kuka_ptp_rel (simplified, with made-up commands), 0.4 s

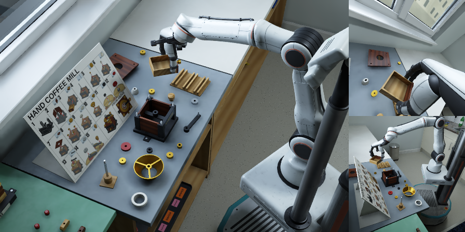R joints -16 10 99 -47 51 45, 681 108 138, 2 1 -100, 92 -40 2, 75, tips 22 18 177, 33 114 178, 9 114 178, -14 61 80, -31 59 72. Torso joints 346. Base. Camera -440 980 1389, 52 -42 -74, -63 -78 -1

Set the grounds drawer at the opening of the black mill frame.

PTP_REL {A1 -8.77, A2 -8.11, A3 6.12, A4 -11.06, A5 18.28, A6 15.84}
GRIP(59.7)
